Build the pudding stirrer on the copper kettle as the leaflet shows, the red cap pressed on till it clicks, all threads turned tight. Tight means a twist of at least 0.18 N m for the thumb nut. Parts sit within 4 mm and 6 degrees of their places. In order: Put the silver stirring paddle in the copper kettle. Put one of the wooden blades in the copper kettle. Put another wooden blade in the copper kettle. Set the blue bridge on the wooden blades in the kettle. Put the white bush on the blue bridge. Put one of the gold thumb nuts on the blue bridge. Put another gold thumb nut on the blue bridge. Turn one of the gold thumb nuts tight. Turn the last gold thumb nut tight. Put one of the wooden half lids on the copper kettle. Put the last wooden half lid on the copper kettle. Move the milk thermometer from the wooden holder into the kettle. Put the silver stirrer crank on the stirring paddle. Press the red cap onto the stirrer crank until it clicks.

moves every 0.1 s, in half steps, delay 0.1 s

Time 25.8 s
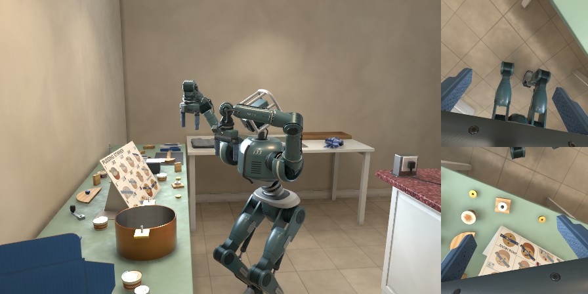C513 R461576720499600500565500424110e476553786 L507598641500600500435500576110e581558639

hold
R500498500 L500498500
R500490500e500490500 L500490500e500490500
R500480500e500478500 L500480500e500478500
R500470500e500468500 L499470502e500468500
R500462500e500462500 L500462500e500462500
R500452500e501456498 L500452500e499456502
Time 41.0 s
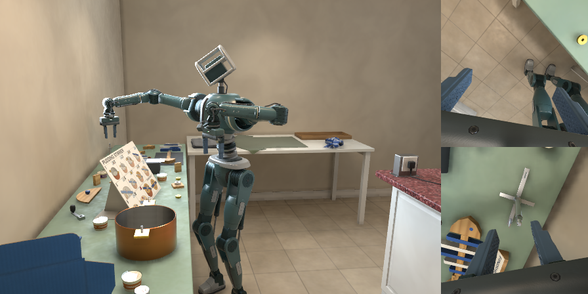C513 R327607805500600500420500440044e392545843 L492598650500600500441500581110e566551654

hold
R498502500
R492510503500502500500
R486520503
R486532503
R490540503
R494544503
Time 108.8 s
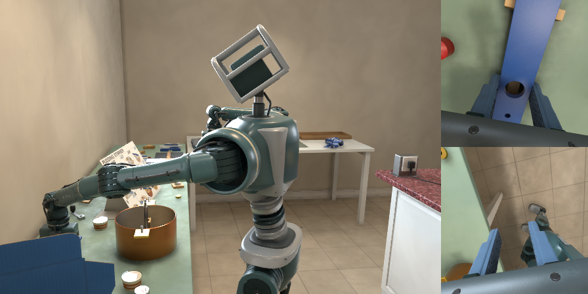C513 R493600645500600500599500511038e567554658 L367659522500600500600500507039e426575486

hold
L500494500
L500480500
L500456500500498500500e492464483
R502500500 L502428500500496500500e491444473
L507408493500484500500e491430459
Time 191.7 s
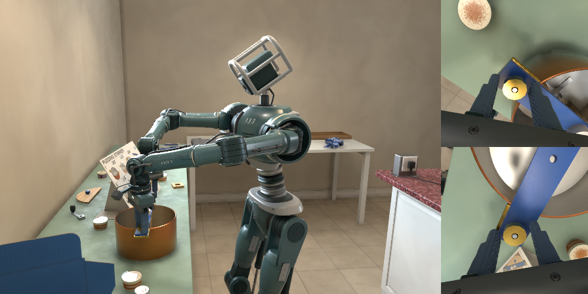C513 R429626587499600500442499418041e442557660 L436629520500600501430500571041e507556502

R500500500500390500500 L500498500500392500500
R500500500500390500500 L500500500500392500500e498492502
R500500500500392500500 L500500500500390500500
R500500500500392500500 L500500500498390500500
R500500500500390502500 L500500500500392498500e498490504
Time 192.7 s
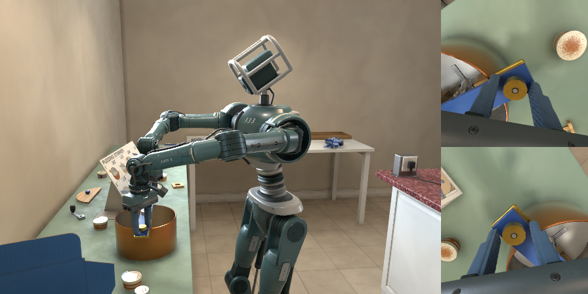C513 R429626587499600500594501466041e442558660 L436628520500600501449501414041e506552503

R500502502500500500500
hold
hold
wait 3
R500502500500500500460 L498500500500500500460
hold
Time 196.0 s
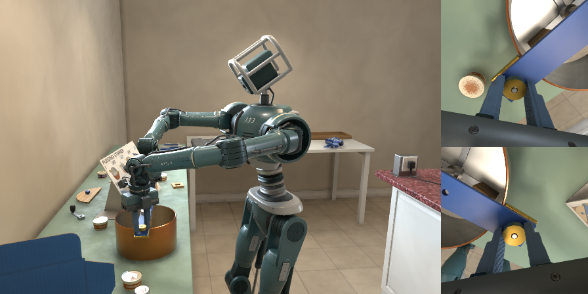C513 R428626587500600500437500578027e442555659 L436629519500600500588499548027e507559502

R500498498498610500500 L502498502502608500500
R500498498498610500500 L502498502502610500500e500502500
R500498498500610500500 L500498502502610500500
R500498498500610500500 L500498502502610500500e500502500
R500498498500608500500 L502498502502610500500
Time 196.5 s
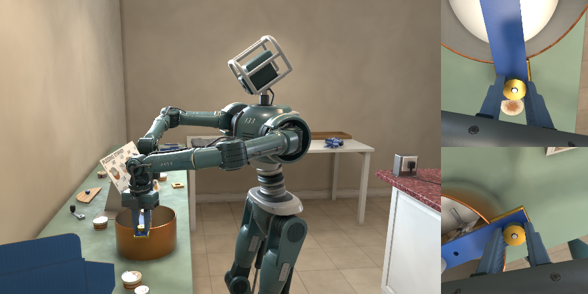C513 R428626587500600500530500595027e442554659 L436629519500600500589500454027e507559502

R500498498500608500500 L502498502502610500500e500502498
R500498498500608500500 L502498502502608500500
R500498498500610500500e502486498 L502498502504608498500e500498498
R500498498500610500500 L502498502504610498500
R500498498500586500500 L502498502502586500500
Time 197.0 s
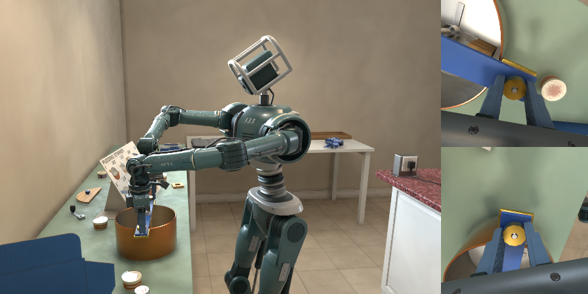C513 R428626587499600500596501529027e443551658 L436629519500600500512500401027e507560502

R500498498500544500500 L502498502502544500500
hold
hold
R500496498500500500514 L502498502502500500514
hold
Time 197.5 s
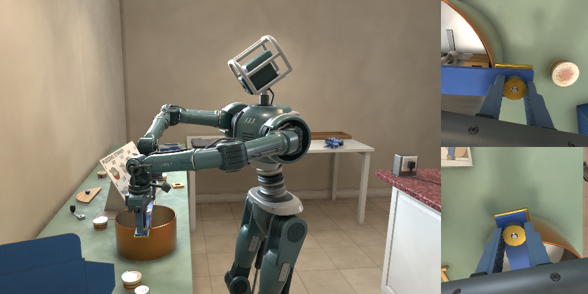C513 R428626587499600499600501510029e443551658 L436629519500600500492500400027e508560502

hold
L500500498
R500502502500492500500 L500502498500492500500
R500502502500458500500 L500502498500460500500
R500502502500420500500 L500500500500424498500e498494502
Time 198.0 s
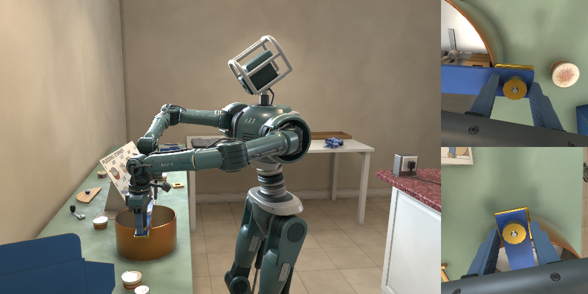C513 R428626587499600499596501529041e443551658 L436629520500600501511501401041e508560502

R500500502500400500500 L500500500500404498500
R500500500500396500500 L500498500498402500500
R500500500500394502500 L500500500498402500500
R500500500500394502500 L500500500500402500500e498496500
R500500500500396500500 L500502500500402500500
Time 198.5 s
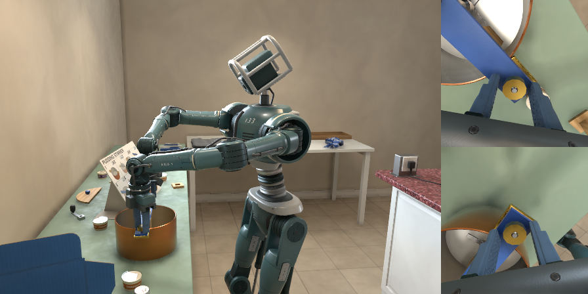C513 R428626587499600499542501591041e442553659 L436629520500600501578500438041e508560502

R500500498500396500500 L500500500500402500500
R500500500500394500500 L500500500500400498500e498496500
R500500500500394502500 L500500500500400498500
R500500500500396502500 L500498500498400500500
R502500500500396500500e500502500 L500500500498402500500e500494502
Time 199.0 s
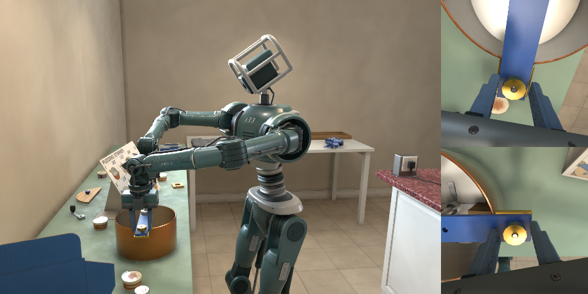C513 R428626587499600499452500588041e442555660 L436629520500600501598500521041e507559502

R500500500500396500500 L500500500500402500500
R500500500500402500500 L500500500500408500500
R500498500500436500500 L500498500500440500500
R500500500 L500500500500476498500
R500500500500496500500
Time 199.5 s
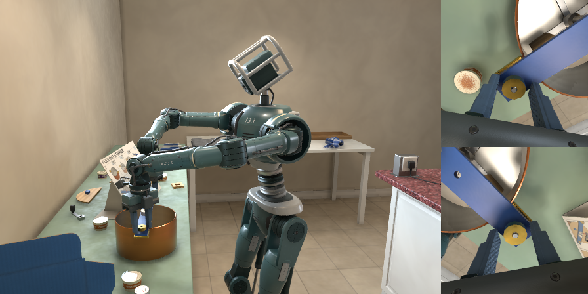C513 R428626587499600499408500540041e442555660 L436628520500600501567499574041e507558502

hold
R500500500500500500460 L500500500500500502460
hold
hold
hold
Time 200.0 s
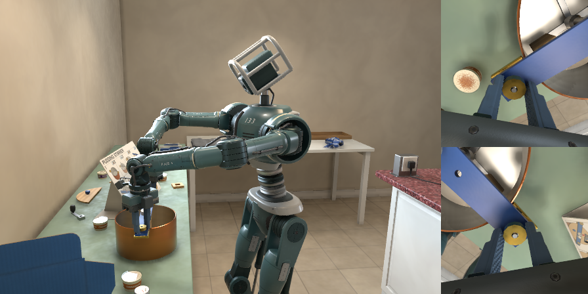C513 R428626587499600500408500540029e442555660 L436629519500600501567499574028e508558502

R502500500500506500500 L500500502500508498500
R502500500500540500500 L500500502500538500500e498498502
R502500500500578500500 L500500502500572500500
R502500500500600500500 L502500500502590500500
R502500500500604500500e500498498 L502500500502596500500e500500500
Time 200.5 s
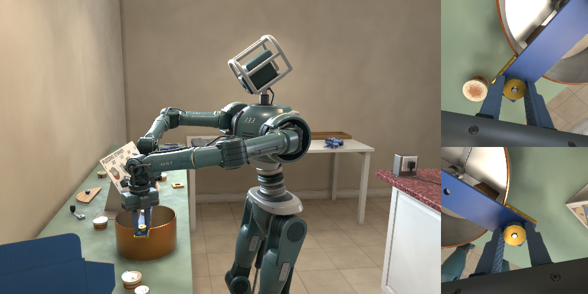C513 R428626587499600500436500577029e442555660 L436629519500600501592499540027e507559502

R502500500500604500500 L502500500502596500500
R502500500500602500500 L500500502502594500500
R502500498500602500500e501492494 L500498502502594500500
R502500498500602498500 L500498502502594500500
R502500498498604498500 L502498502502596500500e502500496
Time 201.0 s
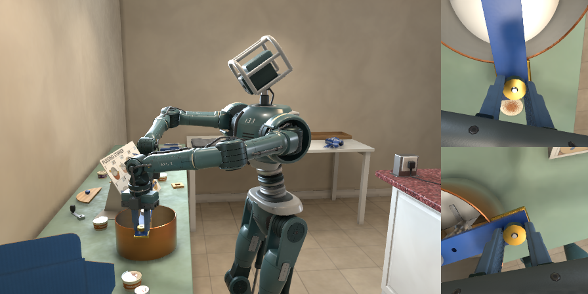C513 R428626587499600500522500598029e442554659 L436629519500600500591500458027e507559502

R502500498498596500500 L502498502502588500500
R500500498500564500500 L502498502502558500500
hold
hold
hold
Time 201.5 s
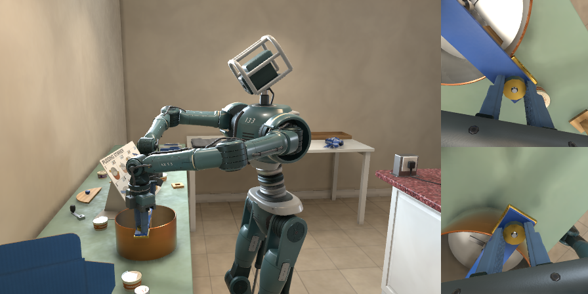C513 R428626587499600500563501578027e442553659 L436629519500600501566500425027e508560502

R500500500500528500500 L500498500502528500500
R500500500500550500500 L500498500502552500500
R500500500500542500500 L500498500500542500500e500496500
L500498500500520500500
hold
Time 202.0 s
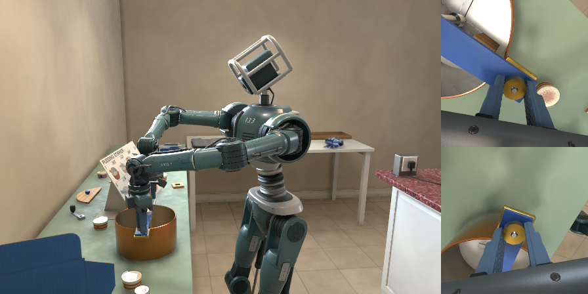C513 R429626587499600500579501561027e442553659 L436629519500600501547501412027e507560502

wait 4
L502498502
hold
hold
L502498502500530500500
L502498502500552500500
L500498502500544500500
